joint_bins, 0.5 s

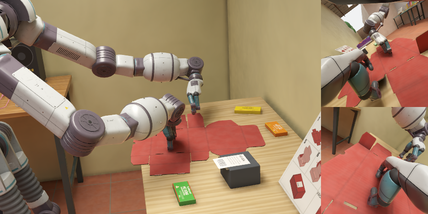R joints 56 18 -69 77 74 -55 -44, 628 126 -1, 1 1 -100, 4 100 1, 23, tips 25 27 131, 25 88 132, 9 54 86. L joints 56 27 -23 39 89 -93 -102, 748 324 54, -1 -31 -95, 2 95 -31, 25, tips 24 -26 132, 25 -90 135, 8 -54 93. Torso joints 557. Base. Camera 640 -1610 823, -2 94 -35, 100 -1 -8

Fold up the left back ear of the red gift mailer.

128 128 128 127 128 128 128 53 128 128 128 128 128 128 128 128 128 118 128 121 166 124 141 158 48 128 128 128 128 128 128 128 128 128 128 128 128 128
